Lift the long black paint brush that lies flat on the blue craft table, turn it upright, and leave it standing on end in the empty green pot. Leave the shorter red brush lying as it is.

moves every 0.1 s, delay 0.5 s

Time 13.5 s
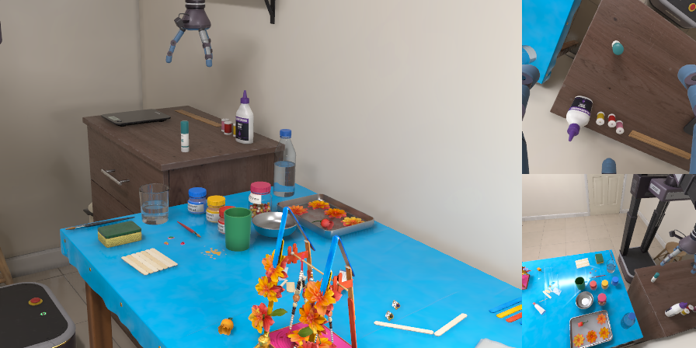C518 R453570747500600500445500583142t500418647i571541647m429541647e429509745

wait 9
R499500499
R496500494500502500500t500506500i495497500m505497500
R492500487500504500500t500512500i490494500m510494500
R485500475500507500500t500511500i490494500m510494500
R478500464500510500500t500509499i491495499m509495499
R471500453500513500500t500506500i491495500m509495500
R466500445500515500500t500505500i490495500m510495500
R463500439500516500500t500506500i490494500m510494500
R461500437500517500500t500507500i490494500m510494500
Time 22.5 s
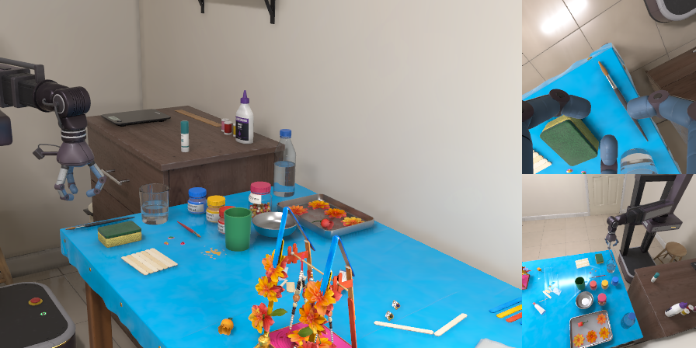C518 R388647641500600500544500590039t500472633i524514632m476514632e368585657

R500521500e501521500
R500513500e501513500
R500507500e501508500
hold
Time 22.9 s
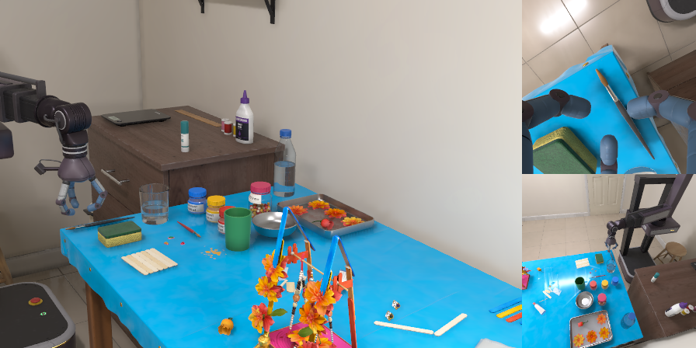C518 R388657641500600500544500590039t500472633i524514632m476514632e368595657

hold
hold
hold
R500501500
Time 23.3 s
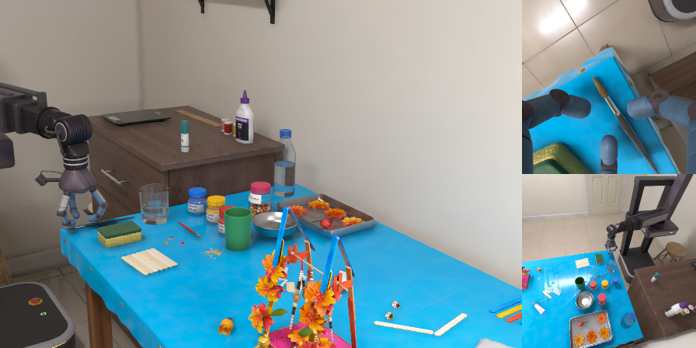C518 R388662641500600500544500590039t500472633i524514632m476514632e368600657

hold
R500503500
R500503500
R500504500
R500505500
R500506500
R500506500
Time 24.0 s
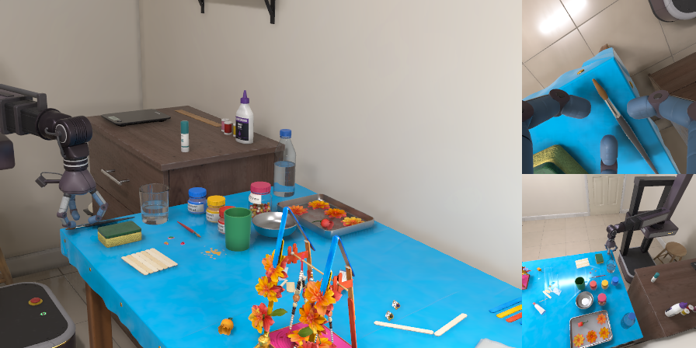C518 R388663641500600500544500590039t500472633i524514632m476514632e368601657

R500506500
R500506500
R500507500
R500507500
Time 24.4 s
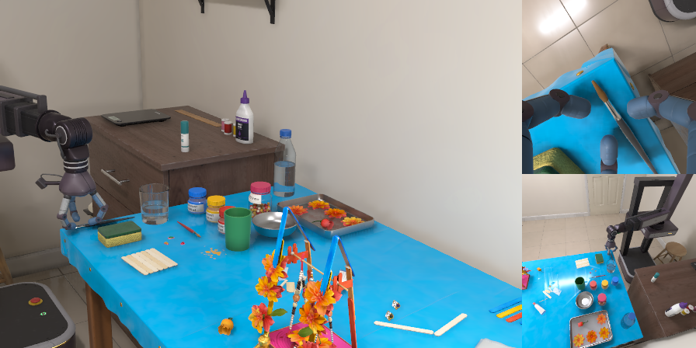C518 R388664641500600500544500590039t500472633i524514632m476514632e368602657

R500506500
R500505500
R500500500e500500500
Rt500499501
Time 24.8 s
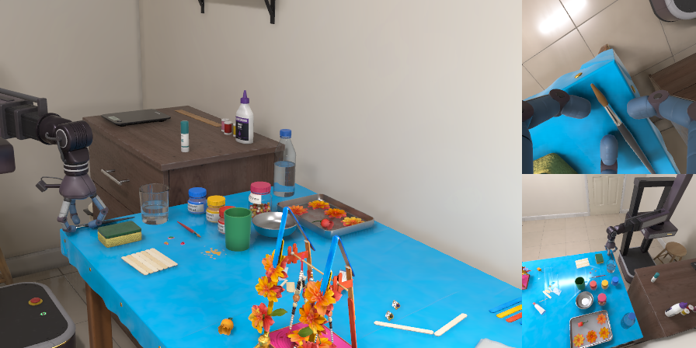C518 R388666641500600500544500590039t500472633i524514632m476514632e368604657

Rm500500502
Ri501501502m500500502
Rt500499501
Rt500501501i499500501m501499501
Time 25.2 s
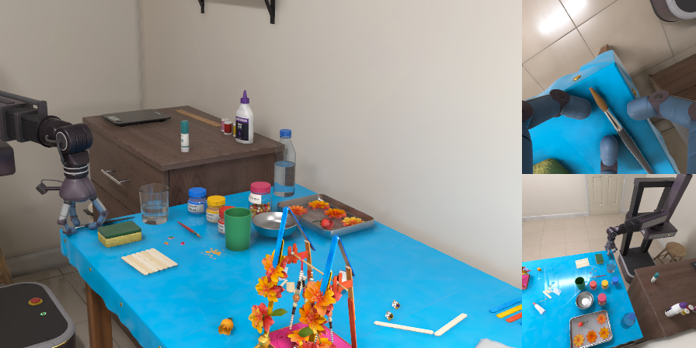C518 R388668641500600500544500590039t500473631i524514631m476514631e368606657

Rt500505501i496498501m504498501
Rt500505500
Ri496498500m504498500
Rt500503500i496498500m504498500
Ri496498500m504498500
Rt500503501i496498501m504498501
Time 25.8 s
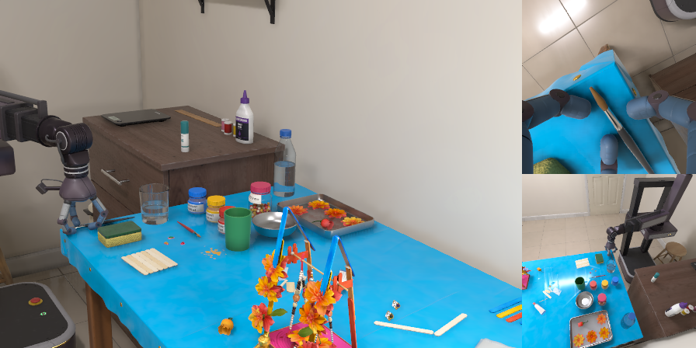C518 R388667641500600500544500590038t500473632i523513632m477514632e368606657

Rt500503501i496498501m504498501
Rt500503500i496498500m504498500
Rt500504500i496497500m504497500
Rt500504500i496497500m504497500
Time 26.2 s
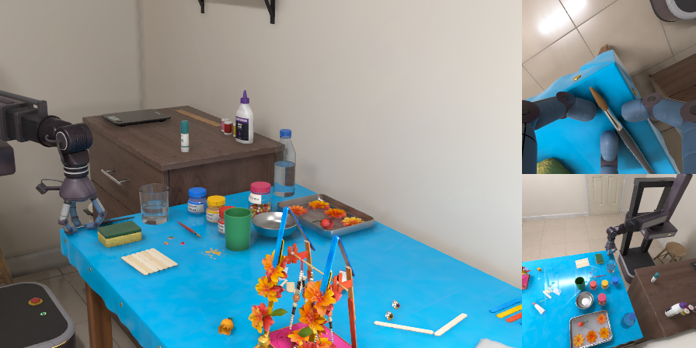C518 R388667641500600500544500590027t500478632i518511632m481511632e368606657

Rt500504500i496498500m504497500
Rt500504500i499499500m504498500
Rt500504500i501500500m500501500
Rt500504500
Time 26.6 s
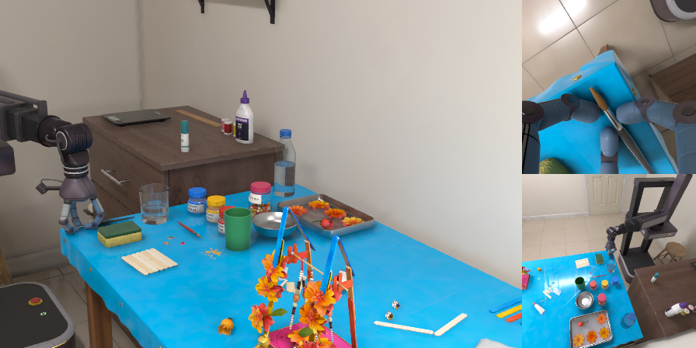C518 R388667641500600500544500590017t500482632i514508632m486508632e368606657

Rt500504500
Rt500504500
Rt500502500
Ri497499499m503498499
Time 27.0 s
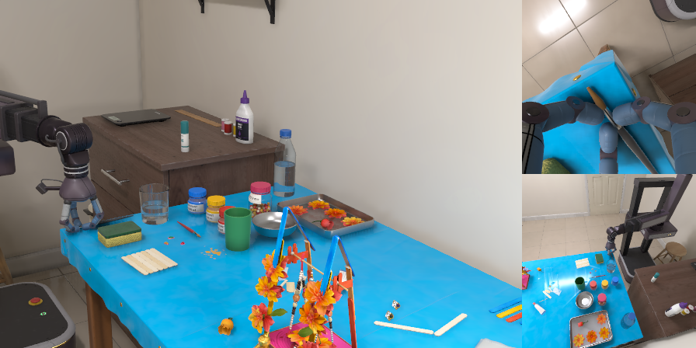C518 R388667641500600500544500590009t500487632i511506632m490506632e368606657

Rt500501498i494497497m505497497
Rt500503497i492496495m507496495
Ri494496496m505498497
Rt500504498i494496496m505498497
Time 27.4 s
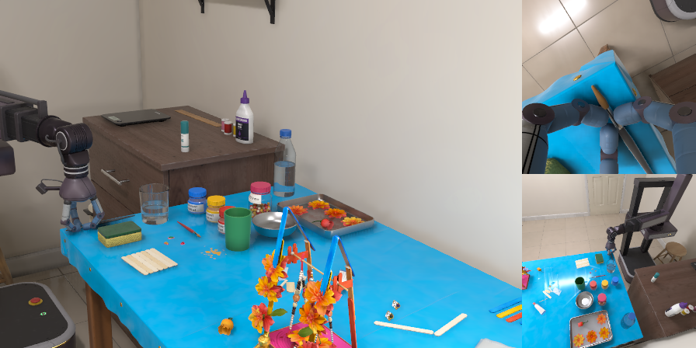C518 R388667640500600500544500590008t500491632i512507632m489507632e368606657

Rt500502499i497497498m502501499
hold
hold
R500498500
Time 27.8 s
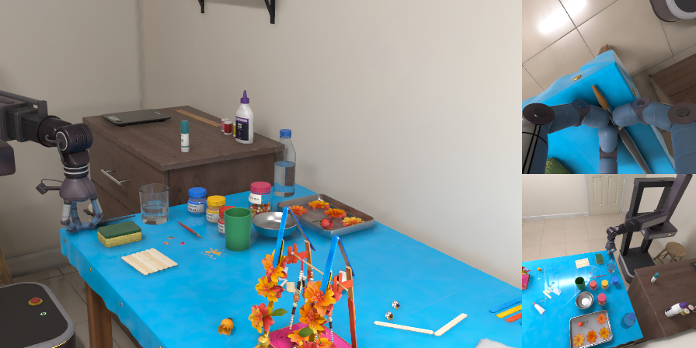C518 R388667641500600500544500590004t500491631i511507631m491504630e368606657

R500494500e500494500
R500486500e500486500
R500477500e500479500
R500469500e500473500
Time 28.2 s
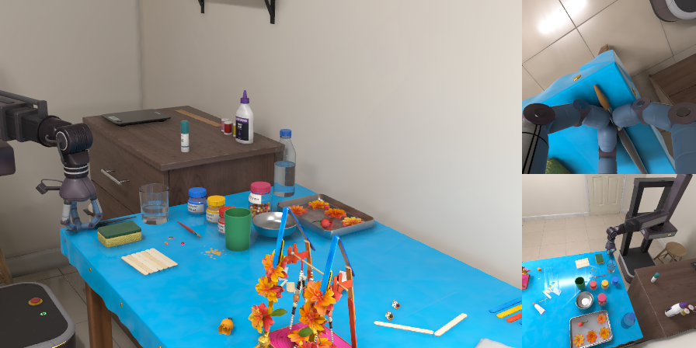C518 R388667641500600500544500590004t500492631i511507631m491503630e368606657

R500463500e500470500
R500462500e500469500
R500462500e500469500
R500462500e500469500
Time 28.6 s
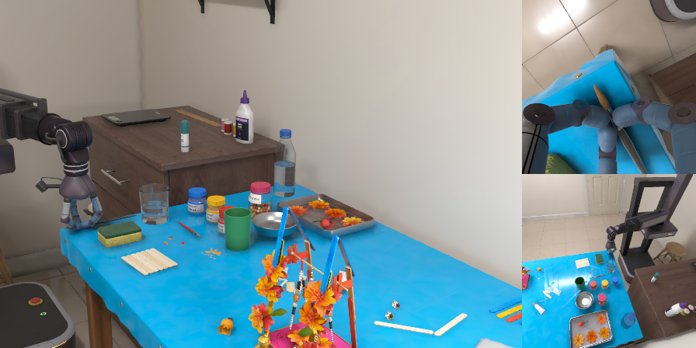C518 R388665641500600500544500590004t500492631i511507631m491503630e368604657

R500462500e500469500
R500462500e500469500
R500463500e500469500
R500463500e500469500
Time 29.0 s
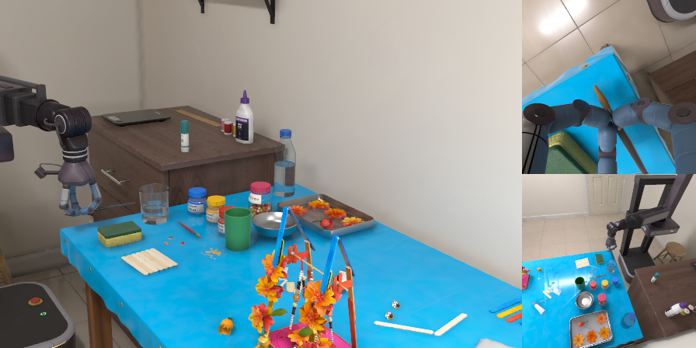C518 R388654641500600500544500590004t500492631i511507631m491503630e368593657

R500467500m503502499e500469500
R500473500e500474500
hold
hold
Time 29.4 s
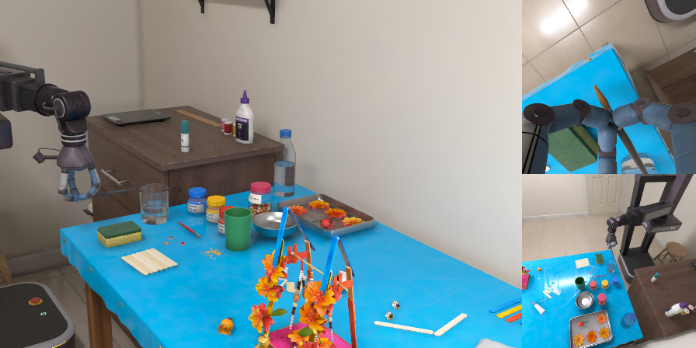C518 R388644641500600500544500590004t500492631i511507631m491503630e368583657

hold
hold
R506500499498498499500
R513500497495495498500
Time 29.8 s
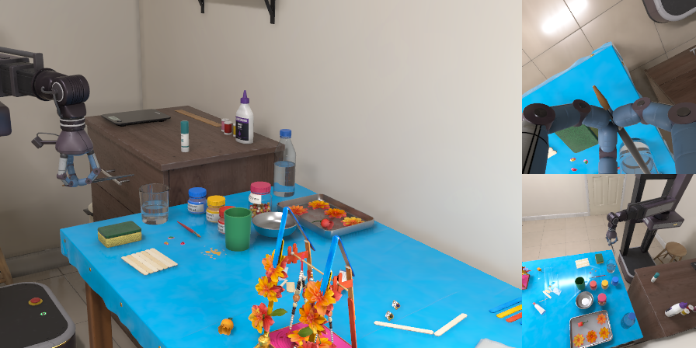C518 R388636641500600500544500590004t500492631i511507631m491504631e368575657

R525499495490490497500
R535497492486486496500
R545495490482482495500
R553492488478479495500
R558488487476478495500
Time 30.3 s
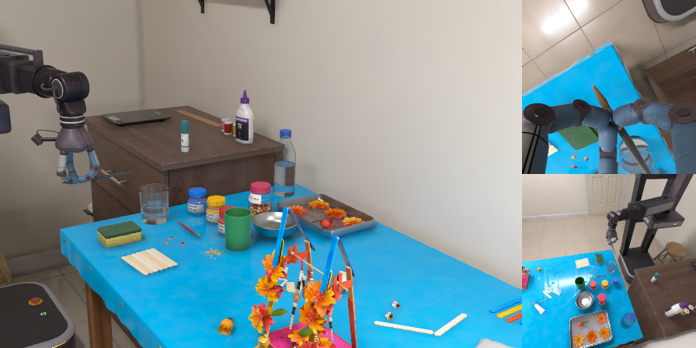C518 R388635640501600499543501590004t500492631i511507631m491504631e369574657

R561484487474477496500
R561481487473477498500
R562477487473478499500
R562474486472479500500
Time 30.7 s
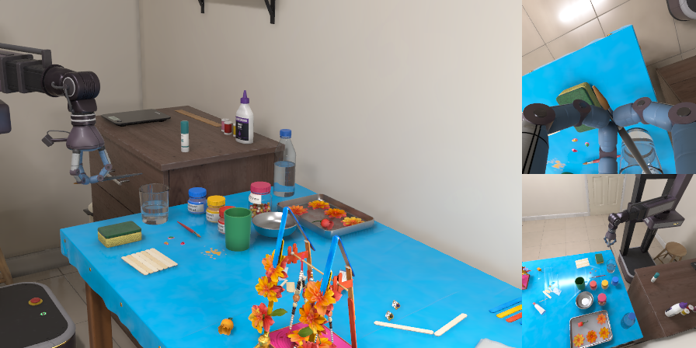C518 R399634638506599485530513595004t500492631i511507631m491504631e377574662

R562471486471479502500
R562468486471480503500
R562465486470481504500
R561463486470483505500
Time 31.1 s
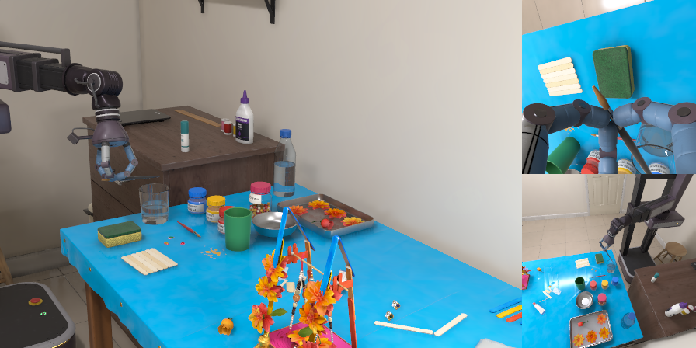C518 R418629633516591461507538592004t500492631i511507631m491504631e388574670

R561460487469484507500
R561458486469485508500
R562456486468486508500
R562453485468488509500
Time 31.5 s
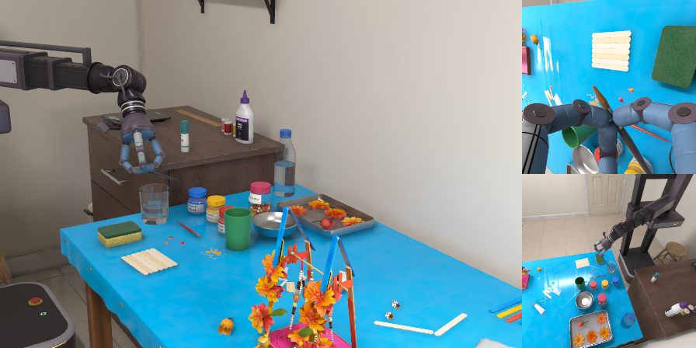C518 R435622628524578442490561578004t500492631i511507631m491504631e398574674

R563452486468489510500
R562450486467491511500
R561450486468493511500
R555454487471495510500
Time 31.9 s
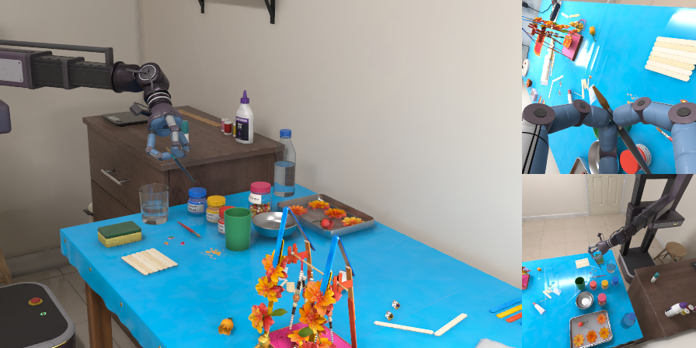C518 R455609624532558425473581552004t500492631i511507631m491504631e412574679

R547460488475496508500
R535469491481497506500
R525477494486498505500
R514486497
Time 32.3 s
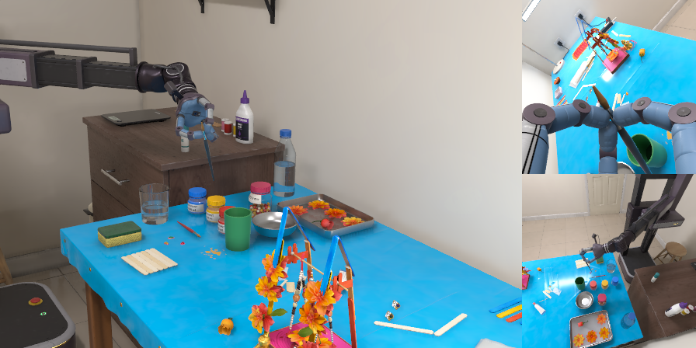C518 R477592618538531413458590513004t500492631i511507631m491504631e432574680

hold
R502497500498500500500
R501498500
hold
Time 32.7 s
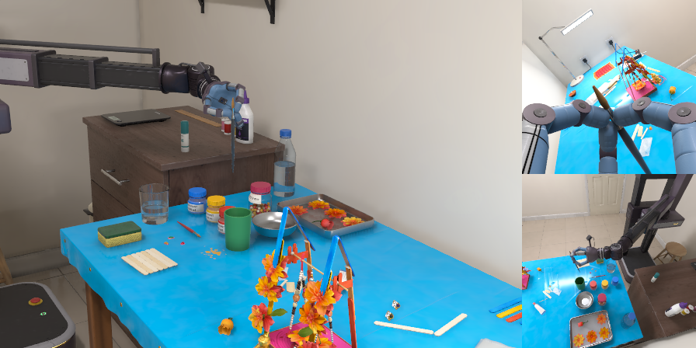C518 R490581615539512409450586490004t500492631i511507631m491504631e442574678

hold
R500500500
R500503500
R500509500e500508500
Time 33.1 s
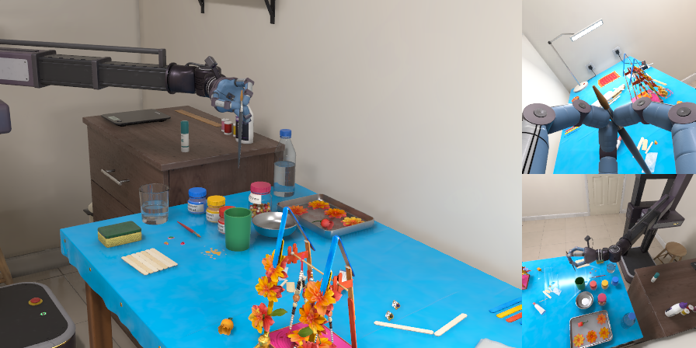C518 R494578614540507409448584483004t500492631i511507631m491504631e445574678

R500516500e500515500
R500523500e500522500
R500530500e500527500
R500536500e500530500
R500537500i496497499m504501498e500531500
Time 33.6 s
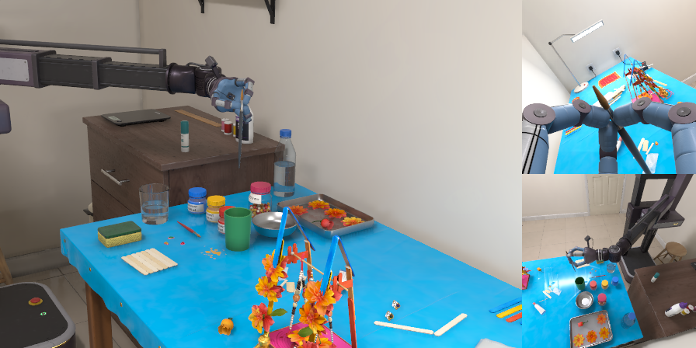C518 R494578614540506409449584483004t500492632i511507631m491504631e446574678

R500537500e500531500
R500535500e500531500
R500535500i496497498m502500499e500531500
R500534500e500531500
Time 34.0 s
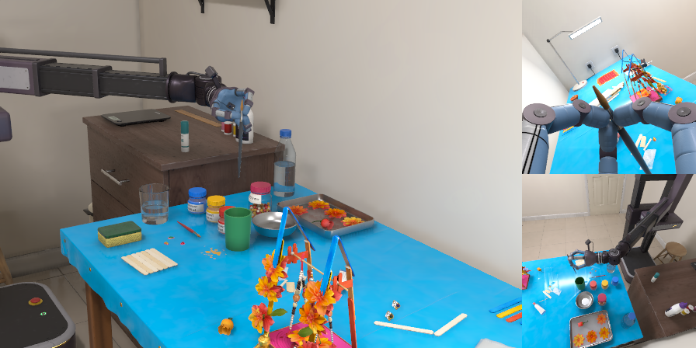C518 R494585614540506409448584483004t500492632i511507631m491504631e446580678

R500533500e500531500
R500534500e500531500
R500535500e500531500
R500535500e500531500
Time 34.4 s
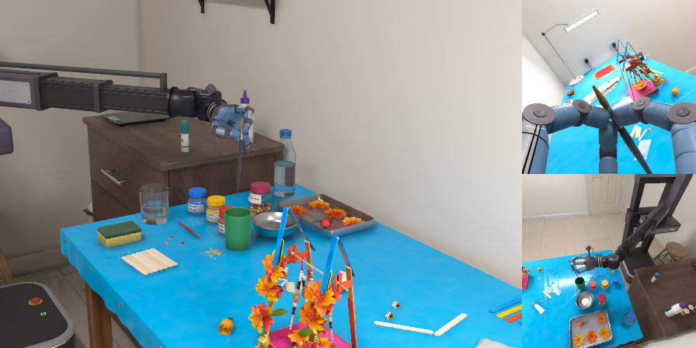C518 R494596614540508409448584484004t500492632i511507632m491504631e446590678

R500533500e500531500
R500534500e500531500
R500534500e500531500
R500532500e500531500
